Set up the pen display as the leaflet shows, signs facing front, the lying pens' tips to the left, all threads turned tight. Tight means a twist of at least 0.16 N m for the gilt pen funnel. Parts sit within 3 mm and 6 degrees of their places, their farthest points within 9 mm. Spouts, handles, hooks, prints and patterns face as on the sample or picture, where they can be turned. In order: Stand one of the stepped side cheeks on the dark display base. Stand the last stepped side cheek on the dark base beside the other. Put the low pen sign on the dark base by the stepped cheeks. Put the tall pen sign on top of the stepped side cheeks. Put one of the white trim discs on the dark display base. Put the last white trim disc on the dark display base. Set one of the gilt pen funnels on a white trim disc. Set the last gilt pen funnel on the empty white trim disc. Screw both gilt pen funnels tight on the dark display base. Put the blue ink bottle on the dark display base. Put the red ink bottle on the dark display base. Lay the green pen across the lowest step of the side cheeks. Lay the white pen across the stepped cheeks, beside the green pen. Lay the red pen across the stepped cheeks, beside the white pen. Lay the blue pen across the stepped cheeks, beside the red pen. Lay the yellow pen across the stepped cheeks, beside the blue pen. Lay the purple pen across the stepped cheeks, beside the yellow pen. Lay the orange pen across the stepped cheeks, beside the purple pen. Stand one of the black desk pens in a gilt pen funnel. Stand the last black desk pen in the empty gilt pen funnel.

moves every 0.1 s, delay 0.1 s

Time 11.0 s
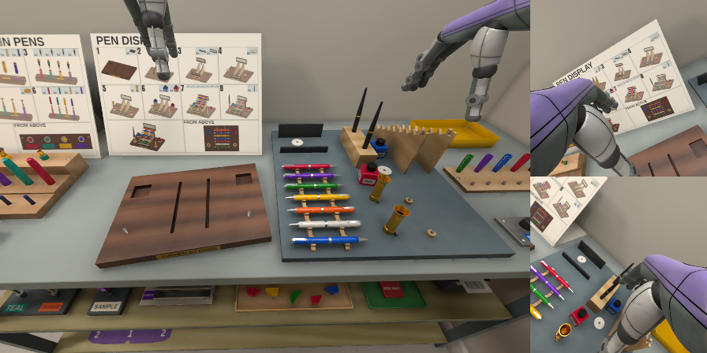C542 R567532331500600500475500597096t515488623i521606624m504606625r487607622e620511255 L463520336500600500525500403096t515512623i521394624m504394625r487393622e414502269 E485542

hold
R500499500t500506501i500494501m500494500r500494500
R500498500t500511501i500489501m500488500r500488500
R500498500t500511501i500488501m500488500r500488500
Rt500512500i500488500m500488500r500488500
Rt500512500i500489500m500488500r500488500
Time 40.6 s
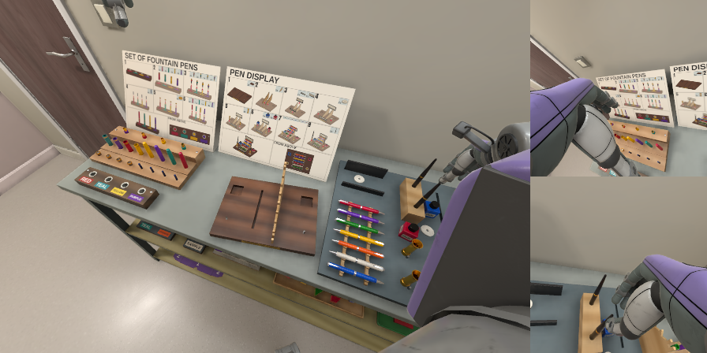C550 R615596330494599513583497555022t515528624i521565625m504565625r488566621e593590248 L443520354500600500535500407096t515512623i521394624m504394625r487393622e419516280 E479550

R563523499499543501500e502497525
R560528499499541501500e502495526
R552534499499536500500e499496525
R541538499499528500500
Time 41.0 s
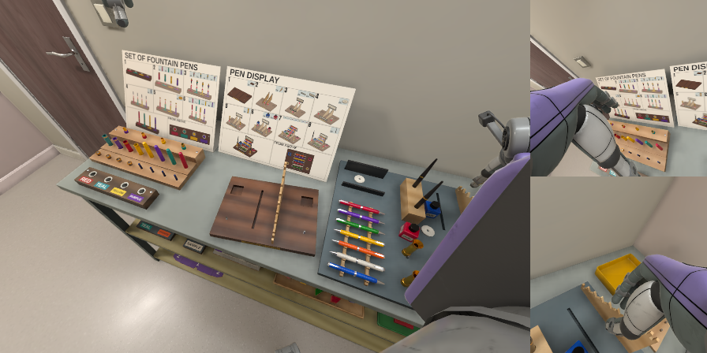C550 R641605330500599515600500498022t515528624i521565625m504565625r488566621e594588259 L444520354500600500535500407096t515512623i521394624m504394625r487393622e419516279 E479550

R525535499499517500500
R511525500500508499500
R503514500500503499500
R500506500
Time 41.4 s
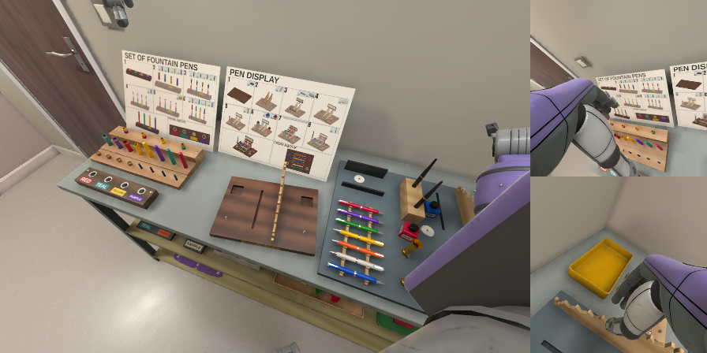C550 R651617330503599514597500476022t515528624i521565625m504565625r488566621e592589262 L443520354500600500536500407096t515512623i521394624m504394625r487393622e419516280 E479550

hold
hold
R500507500
R500515501t500504500i500497500m500497500r500498500
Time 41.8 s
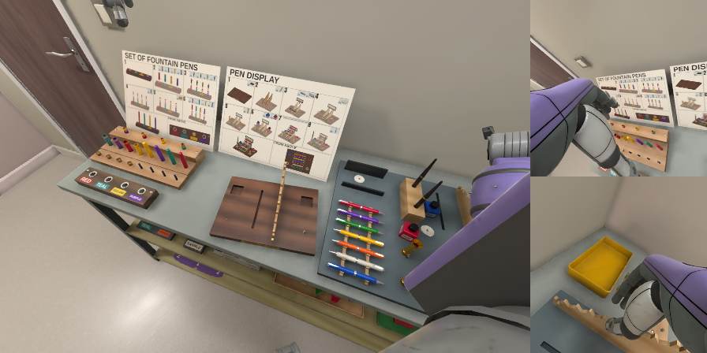C550 R651618330504599514597500476022t515528624i521565625m504565625r488566621e592589262 L443520354500600500536500407096t515512623i521394624m504394625r487393622e419516280 E479550

R500521501t500506500i500495500m500495500r500496500
R500523500t500506500i500495500m500495500
R500521500t500505500i500495500m500494500r500496500
R499517500t500505500i500495500m500495500r500496500
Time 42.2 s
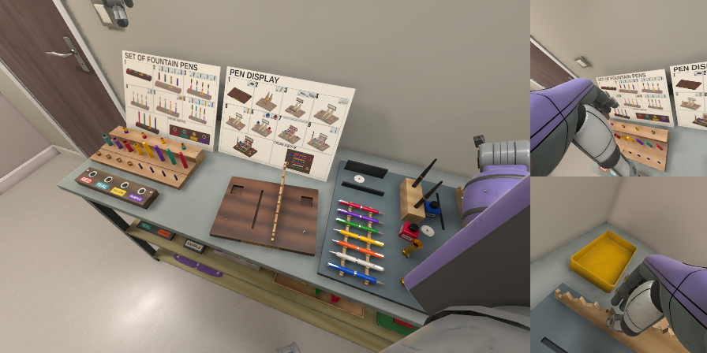C550 R651627330503599514597500476011t515534625i521560625m504560626r488562621e590591262 L443520354500600500535500407096t515512623i521394624m504394625r487393622e419516280 E479550

R499509500t500505500i500495500m500494500r500496500
R500503500t500505500i500494500m500494500r500496500
Rt499500500i500499500m500494500r500496500
Rt501517493i499490496m500496497r500492500
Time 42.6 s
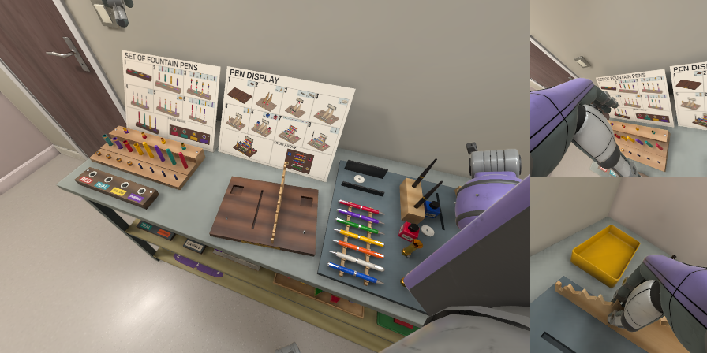C550 R650630330504599514597500476003t515537625i521556626m504554626r488557621e589591262 L443520354500600500535500407096t515512623i521394624m504394625r487393622e419516280 E479550

Rt504534483i499482491m500493494
R500500500t507544473i499476487m501489492
R500494500t506541474r501494497
R500488500t505541475i496475487m501488494r501493497
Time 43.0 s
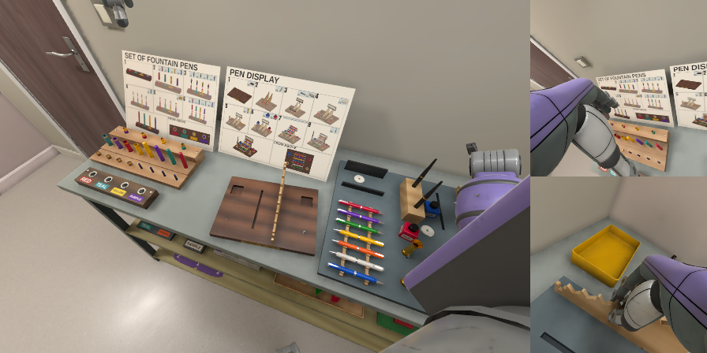C550 R650630330504599514597500476000t516540624i521555625m505554625r487552622e589591262 L443520354500600500535500407096t515512623i521394624m504394625r487393622e419516280 E479550

R500483500i498474486m500487493
R500478500
R499466500499498501500e511492500
R496454500499494501500e514489498
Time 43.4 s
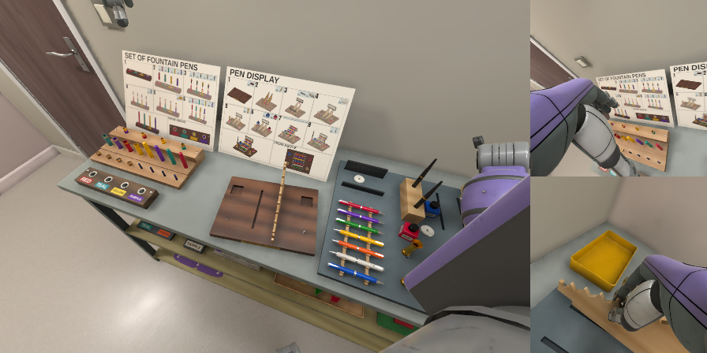C550 R650622330503599514597500476000t516540624i521556626m503553624r488550621e592589262 L443520354500600500535500407096t515512623i521394624m504394625r487393622e419516280 E479550

R489445500500483501500e515490491
R480445501500470501500e514492484
R470452501499459501500e513494479
R463460502499451501500e511494479
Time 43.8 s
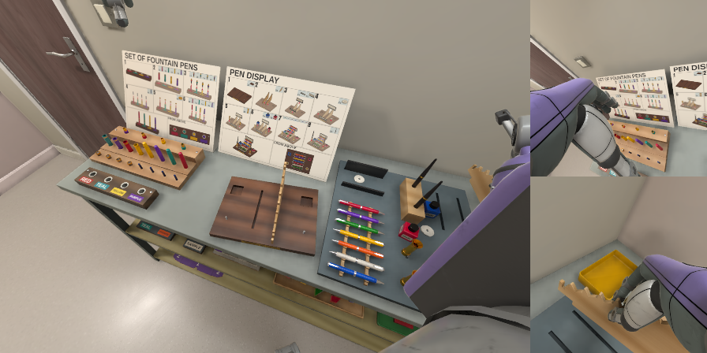C550 R644600330498599514600501507000t516540624i521556626m503553624r488550621e597586257 L443521354500600500536500407096t515512623i521394624m504394625r487393622e419516280 E479550

R456468502499446502500e509494481
R453474503499446502500
R447479503499446502500
R444483504498448502500
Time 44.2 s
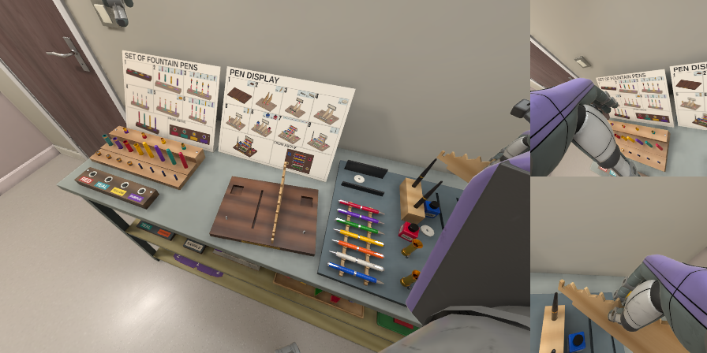C550 R625587331489599507567503574000t516540624i521556626m503552624r488550621e601583251 L443520354500600500535500407096t515512623i521394624m504394625r487393622e419516280 E479550

R439486504498448502500
R437489504498450501500t503540475i498473485m502489494e512485507
R434492504498453501500e515481508
R434495504498457501500e512482515
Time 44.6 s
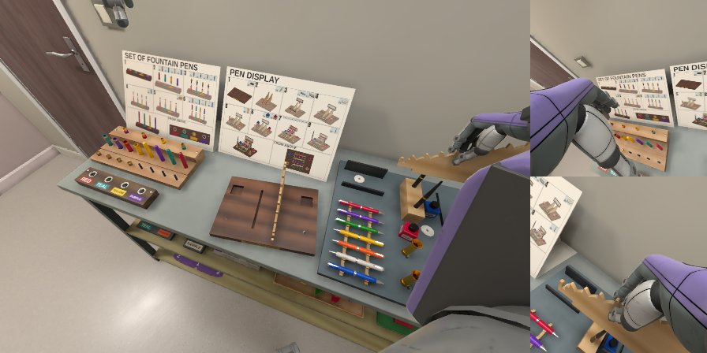C550 R599581332488599494500506600000t516540624i521556626m502552624r488550621e606577254 L443520354500600500535500407096t515512623i521394624m504394625r487393622e419516280 E479550

R434499504498461501500
R433500504498464500500
R433503503498467500500
R434505503498469500500
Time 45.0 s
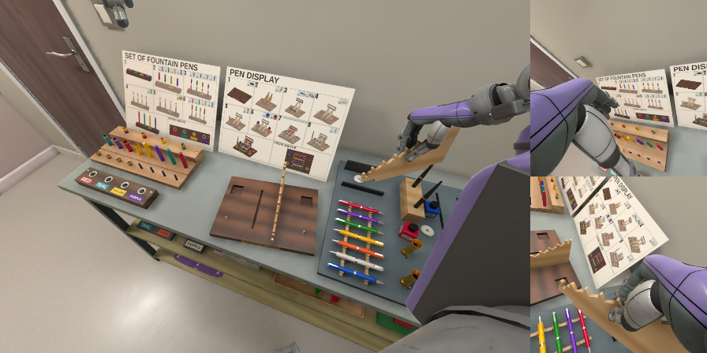C550 R572581333495599485447510584000t516540624i521556626m502553624r488550621e608570264 L443521354500600500536500407096t515512623i521394624m504394625r487393622e419516280 E479550

R432507504498471500500
R434509503499474500500e493481541
R434512503499475500500e482493544
R435515503499477500500e467509544
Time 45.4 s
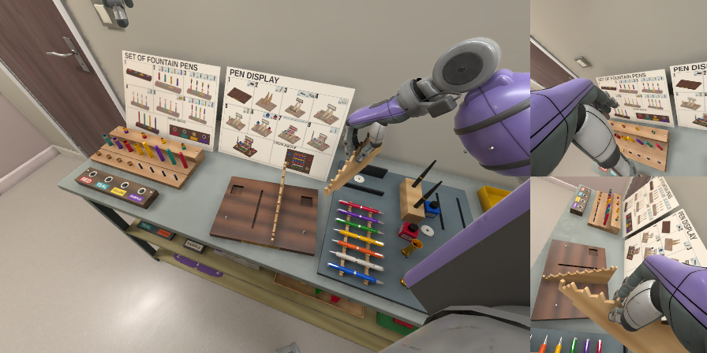C550 R544584334504598482418513556000t516540624i521556626m502553624r488550621e605563282 L443521354500600500536500407096t515512623i521394624m504394625r487393622e419516280 E479550

R436517503500479500500e455520540
R436520503500481499500e449524535
R438525502500482499500t502540476i498472485r501495497
R440528502500483499500
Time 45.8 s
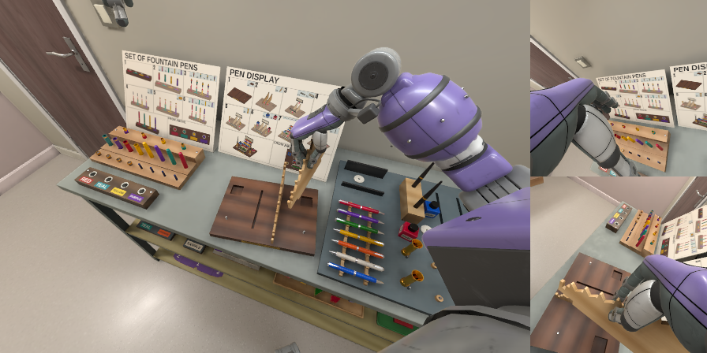C550 R518592335511598482406516529000t516540624i521556626m502553624r488550621e585572297 L443521354500600500536500407096t515512623i521394624m504394625r487393622e419516280 E479550

R444534502500485499500
R450540502501487499500
R462546501501491499500
R475548501501494500500
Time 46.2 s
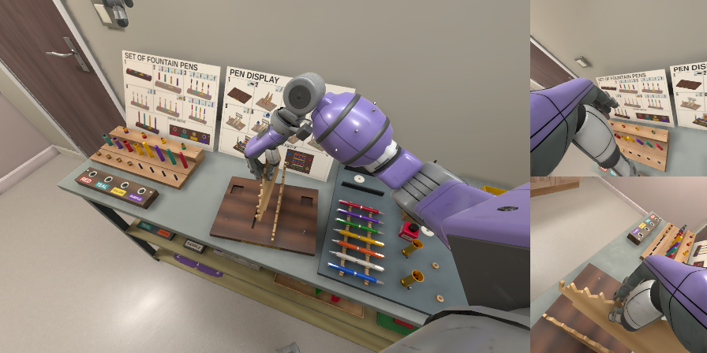C550 R496608336517597485402518508000t516540624i521556626m502553624r488550621e566578302 L443520354500600500536500407096t515512623i521394624m504394625r487393622e419516280 E479550

R488538500
R496526500
R500513500
R501504501500500500500
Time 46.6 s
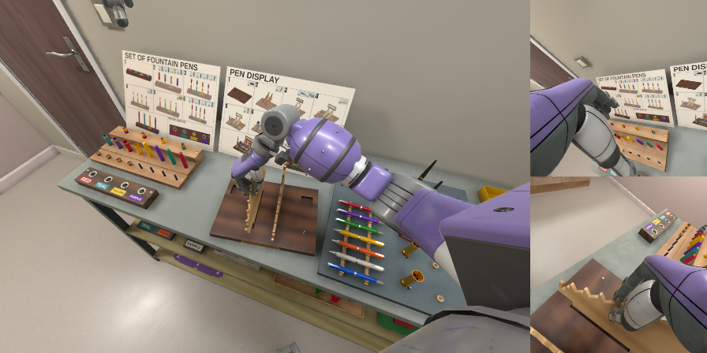C550 R491622336517598486402518504000t516540624i521556626m502553624r488550621e563582300 L443520354500600500535500407096t515512623i521394624m504394625r487393622e419516280 E479550

hold
hold
R501505500498500502500
R502509500497499503500
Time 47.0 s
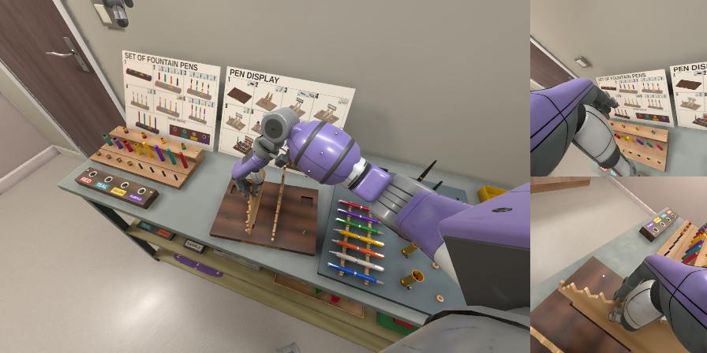C550 R492623336516598485402517504000t516540624i521556626m502553624r488550621e563582300 L443520354500600500535500407096t515512623i521394624m504394625r487393622e419516280 E479550

R502510500497499502500
R500508500
R498505499500501500500t501539476i498471484m503488494r501496498
R497503498500502500500
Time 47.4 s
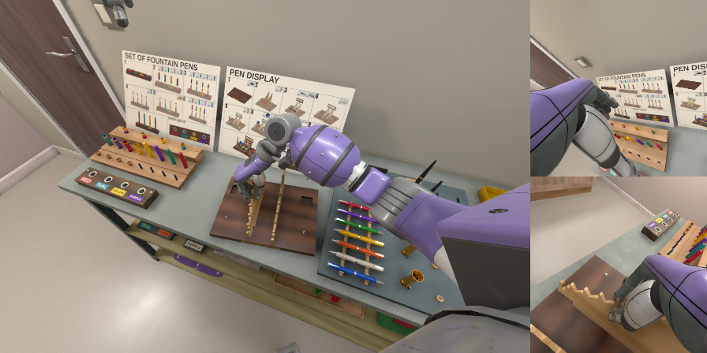C550 R492627336515597483401515503000t516540624i521555626m503553625r488550621e563583299 L443520354500600500535500407096t515512623i521394624m504394625r487393622e419516280 E479550

R498502499499501501500
R499502500497500501500m499491495
R500502501496499501500
R500503502496499501500
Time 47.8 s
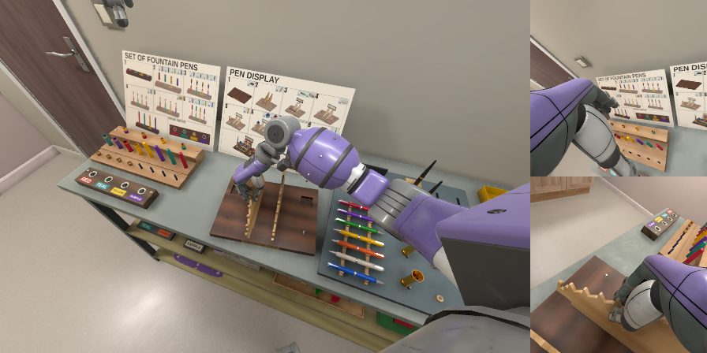C550 R491627336513597479401514503000t515540624i521555626m505553625r488551621e562583299 L443520354500600500535500407096t515512623i521394624m504394625r487393622e419516280 E479550

R500503502497499500500m500489494
R499502501498498500500
hold
hold
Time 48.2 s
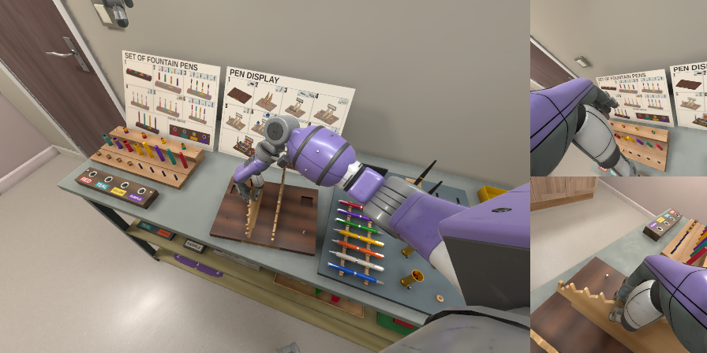C550 R491628336513596476401514501000t515540624i521556626m503553625r488550621e560583300 L443520354500600500535500407096t515512623i521394624m504394625r487393622e419516280 E479550

Rt501539477m502488494
hold
R500500500
R500496500501500501500
R501492499502500501500
R502488499506500502500
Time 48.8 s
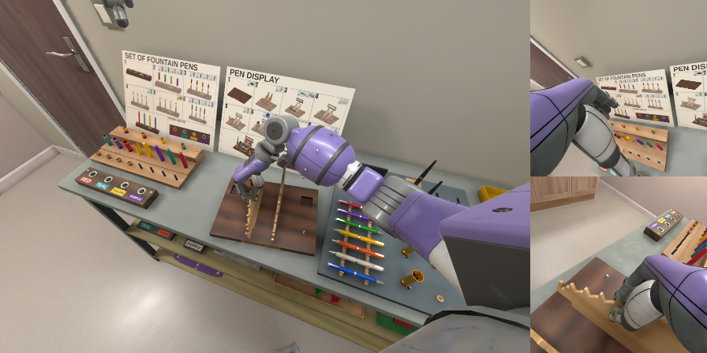C550 R491627336513596477401513501000t515540624i521556626m504553625r488550621e561583299 L443521354500600500535500407096t515512623i521394624m504394625r487393622e419516279 E479550

R504489498508500503500
R504494499506500503500
R502498500
R500500500
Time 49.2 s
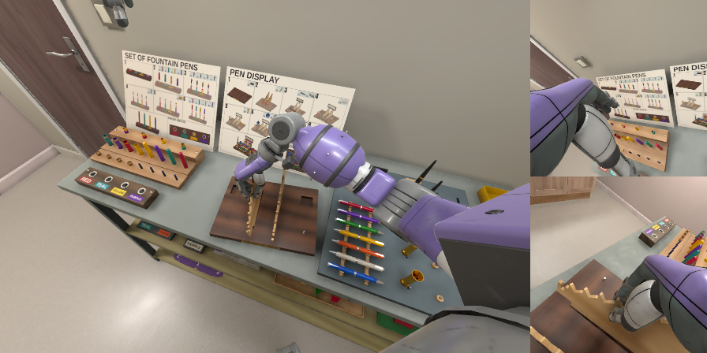C550 R492624336510598486401510502000t515540624i521555626m504553625r488551621e566583298 L443520354500600500535500407096t515512623i521394624m504394625r487393622e419516280 E479550

hold
R499500500500500499500
R500503500500502498500
R500506500500503497500
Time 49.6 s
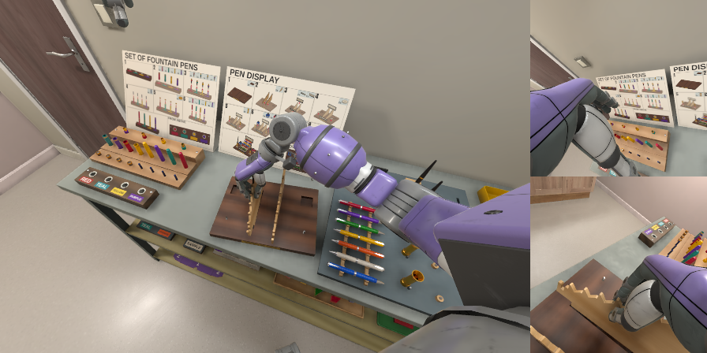C550 R492624336510598485401511502000t515540624i521555626m504553625r488551621e565583298 L443520354500600500535500407096t515512623i521394624m504394625r487393622e419516280 E479550

R499507500
R498506500500501499500
R498504499
R499502498499501500500
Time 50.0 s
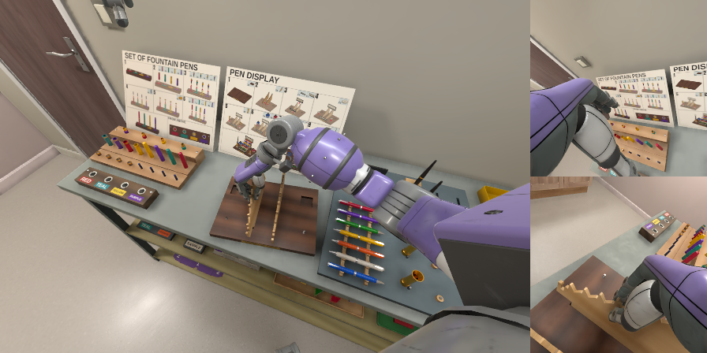C550 R491627336513598485401513505000t515540624i521555626m504553625r488551621e564584297 L443520354500600500535500407096t515512623i521394624m504394625r487393622e419516280 E479550

R499502499498501500500
R499502501497500501500
R499502502496500501500
R500503502496499501500
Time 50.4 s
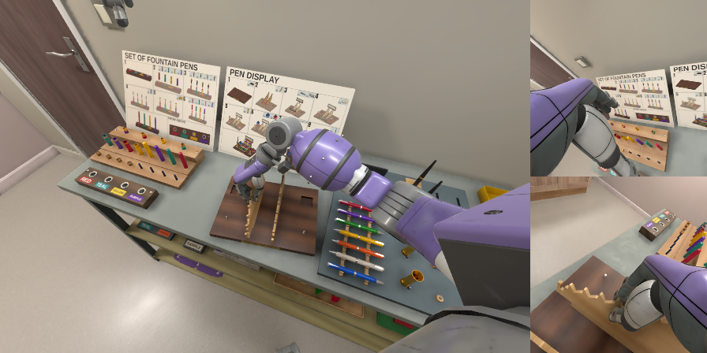C550 R491628336512597481401513505000t515540624i521555626m504553625r488551621e563584298 L443520354500600500535500407096t515512623i521394624m504394625r487393622e419516280 E479550

R499502501
R499502501499498500500
R499501500499499500500
hold
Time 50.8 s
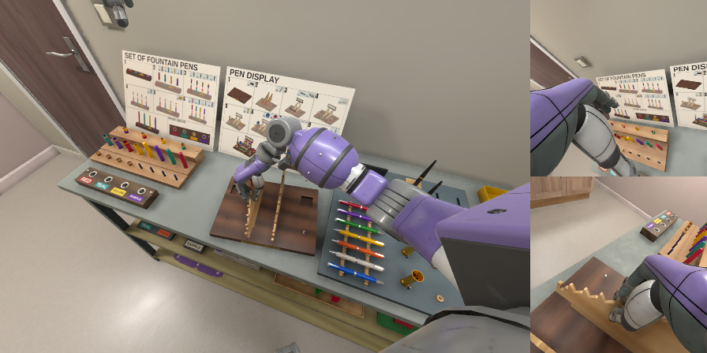C550 R491628336512597478401512503000t515540624i521556626m504553625r488551621e562583299 L443520354500600500535500407096t515512623i521394624m504394625r487393622e419516280 E479550

hold
R502500499502500504500
R505500499503500508500
R507500498503500510500
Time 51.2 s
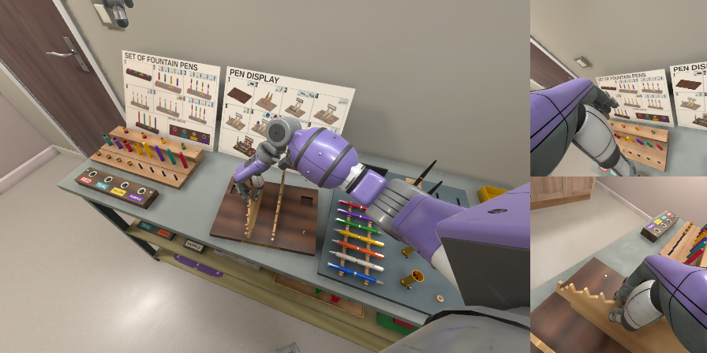C550 R491628336508598480400509503000t515540624i521555626m504553625r488551621e565584297 L443521354500600500535500407096t515512623i521394624m504394625r487393622e419516279 E479550

R507501498503500511500
R507502498503500511500
R507503498503500511500
R506505498502500509500
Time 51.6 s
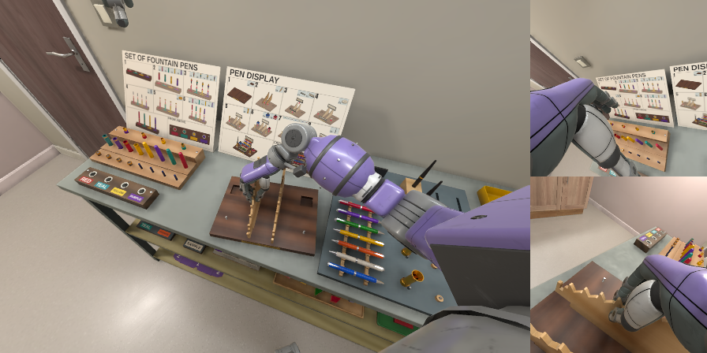C550 R494628336491598485400491503000t515540624i521555626m504553625r488551621e571586291 L443520354500600500535500407096t515512623i521394624m504394625r487393622e419516280 E479550

R504508499501500506500
R503510499500500503500
R502512498
R501511497500499500500t501538478i498471483m501489494r501494497
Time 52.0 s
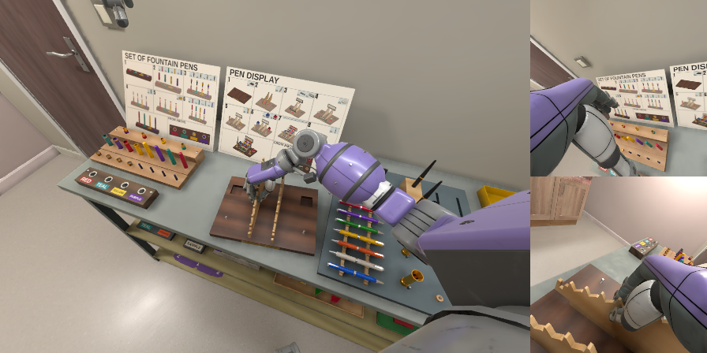C550 R495629336484598486401485503000t515540624i521555626m504553625r488551621e573587289 L443521354500600500535500407096t515512623i521394624m504394625r487393622e419516280 E479550

Rt506540475i498474486m501488493r501495498
hold
hold
R500512497
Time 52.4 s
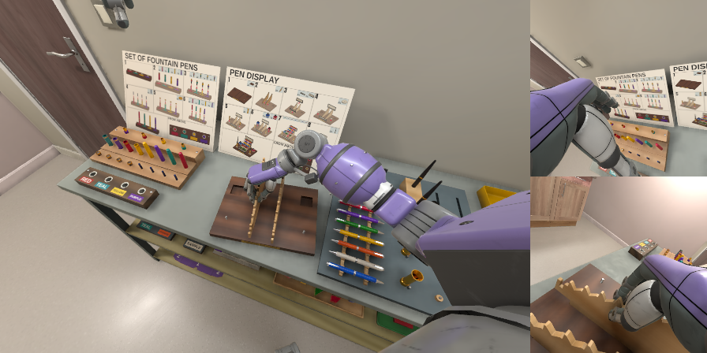C550 R495629336484598486401484503000t517541623i522556626m504553625r488551622e573587289 L443521354500600500536500407096t515512623i521394624m504394625r487393622e419516280 E479550

R500514496
R501516496
R501518496
R501520495
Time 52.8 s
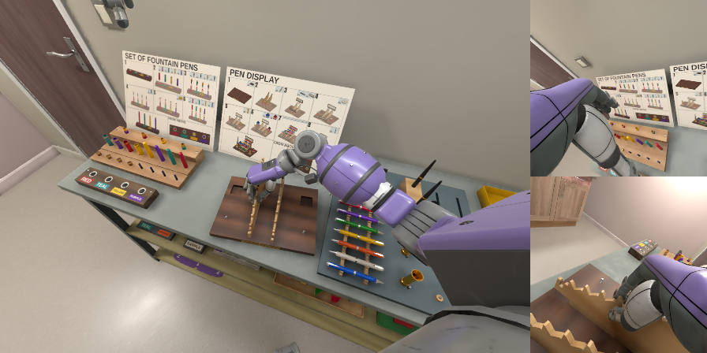C550 R494629337483598487401483503000t517542623i522557626m504554625r488551622e572588289 L443521354500600500535500407096t515512623i521394624m504394625r487393622e419516280 E479550

R502522495
hold
hold
hold
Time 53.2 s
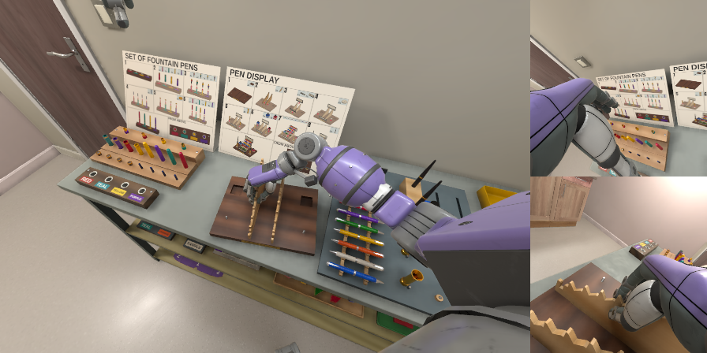C550 R495630337483598487401483503000t517542623i522557626m504554625r488551622e572588289 L443521354500600500535500407096t515512623i521394624m504394625r487393622e419516280 E479550

R502509498
R502503499t503530483i498479490m501490495r500496498
R501502499t501511496i499493498m500497499r500498499
R501502500t500499500i501500500m500501500r500501500
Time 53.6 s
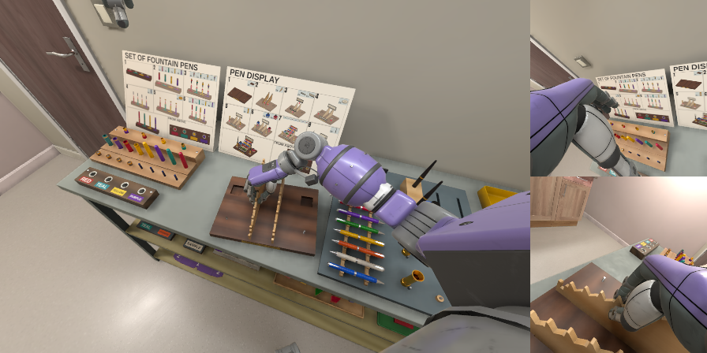C550 R495630336484598486401484502000t517541623i520557626m504555625r487552622e573588289 L444520354500600500535500407096t515512623i521394624m504394625r487393622e419516280 E479550

Ri502501500
Rt500499500i501502500m500502500r500502500
Rt500499500i500502500m500502500r500503500
Rt500495500i500505500m500506500r500507500
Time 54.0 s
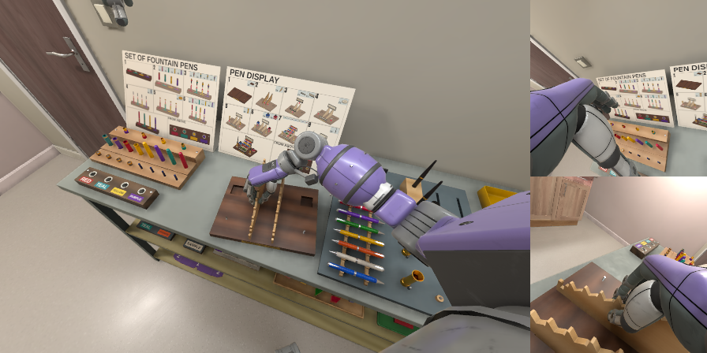C550 R495630336485598486401485503004t517539623i522560626m504557625r488554622e573588289 L444520354500600500535500407096t515512623i521394624m504394625r487393622e419516280 E479550

Rt499488500i500509499m500510500r501509499
Rt499489501i500506499m500508500r500510500
Rt499493501r500508500
Ri499500500
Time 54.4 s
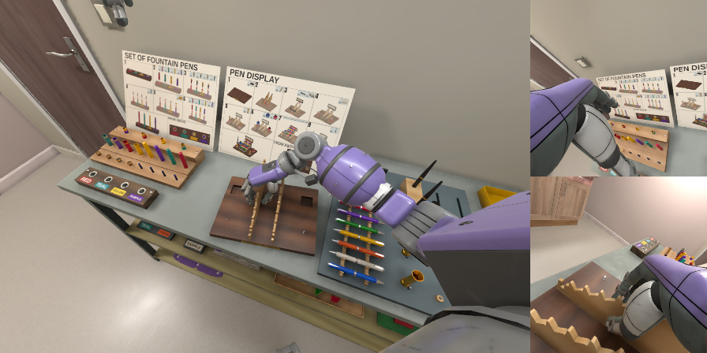C550 R495630336485598486401485503024t516528624i522567625m504566625r488565621e573588289 L444520354500600500535500407096t515512623i521394624m504394625r487393622e419516280 E479550

hold
R500499499t499500500
R500493499
R500485500
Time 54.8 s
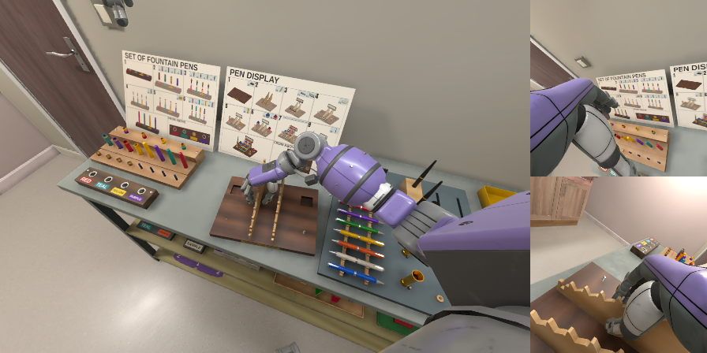C550 R495628336485598486401485503024t515527624i521567625m504566625r488567621e573587289 L443520354500600500535500407096t515512623i521394624m504394625r487393622e419516280 E479550

R500474501
R503468501500502500500t500502500i500497500m500498500r500498500
R515466503500509500500t501506499
R529469505500517499500t500502500i500498500
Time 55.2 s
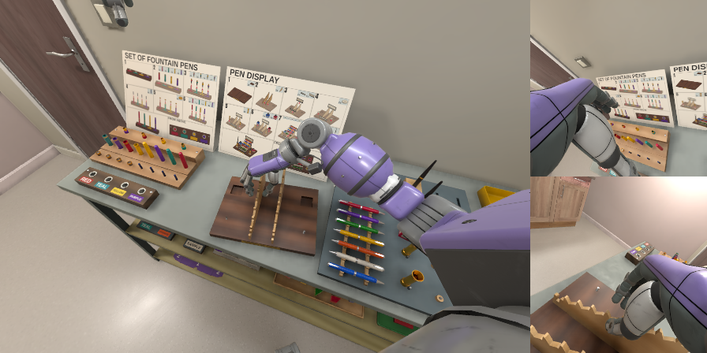C550 R498616336484598487401485508020t515529624i521565625m504565625r488566621e578584290 L443520354500600500535500407096t515512623i521394624m504394625r487393622e419516279 E479550

R545479508500526498500
R557490511499533498500
R562498513499535498500e544486464
R563503513499536497500e537487462
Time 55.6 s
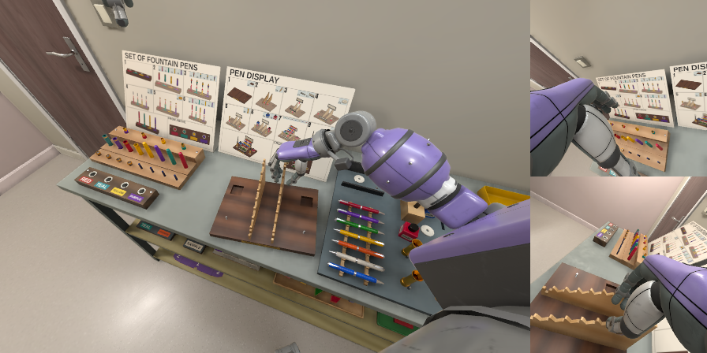C550 R520610341483598494414488549019t515530624i521564625m504564625r488565621e596578278 L443520354500600500535500407096t515512623i521394624m504394625r487393622e419516280 E479550

R561508513498536497500e528490463
R562511513498537498500e519495464
R561515513498536498500e509504467
R561518513498536497500e501510471
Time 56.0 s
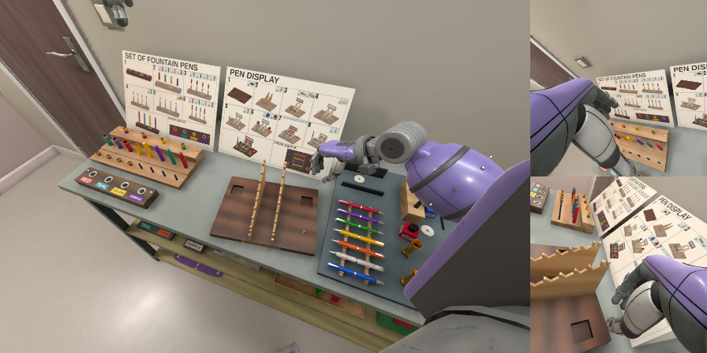C550 R545614347484599500450492586019t515530624i521564625m504564625r488565621e605576263 L443520354500600500535500407096t515512623i521394624m504394625r487393622e419516280 E479550

R561521513497536497500
R560524513497535498500
R554527511498532499500
R546527509498527499500
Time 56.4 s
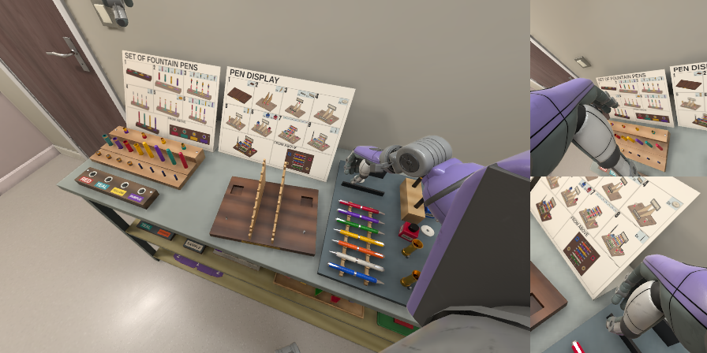C550 R570623352487599504497496600019t515530624i521564625m504564625r488565621e602581255 L443520354500600500535500407096t515512623i521394624m504394625r487393622e419516280 E479550

R532523506498519499500
R519517504498512499500
R509511502499506499500
hold
